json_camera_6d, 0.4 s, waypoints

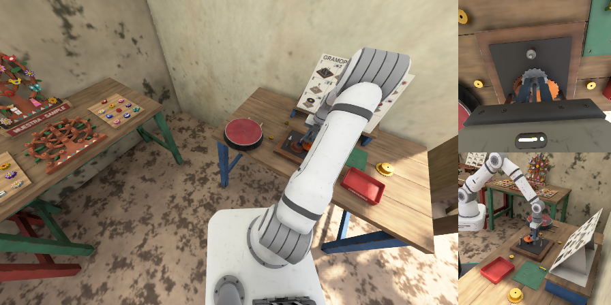R 438 -85 846, -1 59 81, 82 46 -33, 17. Base. Camera 740, 0 -58 -81
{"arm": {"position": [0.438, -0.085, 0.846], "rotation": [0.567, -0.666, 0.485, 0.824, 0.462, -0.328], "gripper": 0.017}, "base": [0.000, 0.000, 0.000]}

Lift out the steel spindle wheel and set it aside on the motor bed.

{"arm": {"position": [0.432, -0.181, 0.734], "rotation": [0.567, -0.667, 0.485, 0.824, 0.461, -0.329], "gripper": 0.000}, "base": [0.000, 0.000, 0.000]}
